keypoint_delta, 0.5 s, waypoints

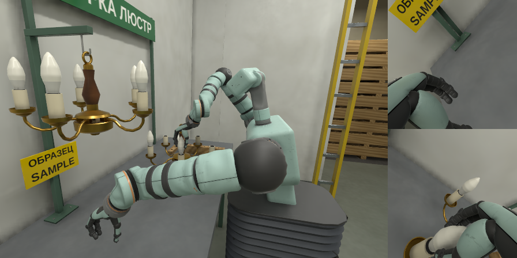R -52 286 851, 0 100 -1, -80 1 60, 30, tips 12 18 105, 21 60 106, 6 61 105. L -229 413 444, 0 100 0, 97 0 -26, 45, tips 12 -10 104, 20 -68 105, 6 -68 105. Base. Camera 498, 0 24 97, 100 -2 0

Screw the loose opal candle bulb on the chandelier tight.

R500499499522501521481501484t500494500i500506500m500506500 L500499501504500498496500501t500499500i500500500m500500500 B500500500
